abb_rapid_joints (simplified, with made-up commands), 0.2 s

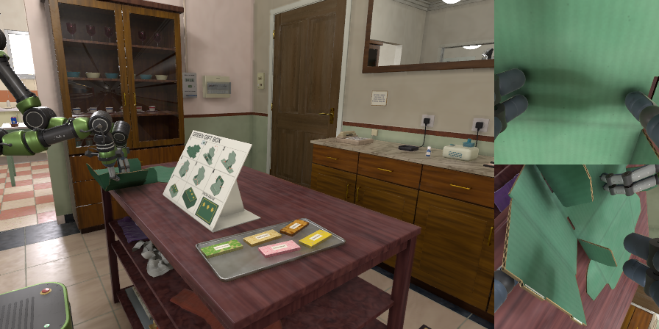R joints 16 -4 110 10 -102 -77, 478 -209 121, 37 68 -63, 27 57 77, 76, tips 0 -48 145, 12 45 147, -12 45 147. L joints -26 22 65 -37 -103 -65, 547 64 19, 4 0 -100, -2 100 0, 79, tips 0 48 146, 12 -48 146, -12 -47 146. Torso joints 694. Base. Camera 252 -1503 431, 54 81 -24, 84 -55 1
T_ROB_R: MoveAbsJ [16.4,-4.2,110.3,10.4,-102.4,-77.0], v10, fine, tool0;
T_ROB_R: g_MoveTo 75.7;
T_ROB_R: Set_thumb [0.0,-47.9,145.3];
T_ROB_R: Set_index [11.5,44.9,146.7];
T_ROB_R: Set_middle [-11.5,45.0,146.6];
T_ROB_L: MoveAbsJ [-26.2,21.6,64.8,-36.7,-102.8,-64.8], v10, fine, tool0;
T_ROB_L: g_MoveTo 78.7;
T_ROB_L: Set_thumb [0.0,48.4,145.6];
T_ROB_L: Set_index [11.5,-47.9,145.6];
T_ROB_L: Set_middle [-11.5,-46.9,146.4];
Set_torso [693.8];
Set_base [0.0,0.0,0.0];

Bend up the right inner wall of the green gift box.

T_ROB_R: MoveAbsJ [11.9,-4.0,115.2,11.4,-104.1,-76.3], v200, fine, tool0;
T_ROB_R: g_MoveTo 74.1;
T_ROB_R: Set_thumb [0.0,-45.7,145.3];
T_ROB_R: Set_index [11.5,45.2,146.7];
T_ROB_R: Set_middle [-11.5,45.1,146.5];
T_ROB_L: MoveAbsJ [-26.2,21.5,63.2,-36.5,-101.6,-63.9], v40, fine, tool0;
T_ROB_L: g_MoveTo 78.5;
T_ROB_L: Set_thumb [0.0,48.3,146.1];
T_ROB_L: Set_index [11.5,-47.0,146.4];
T_ROB_L: Set_middle [-11.5,-46.9,147.2];
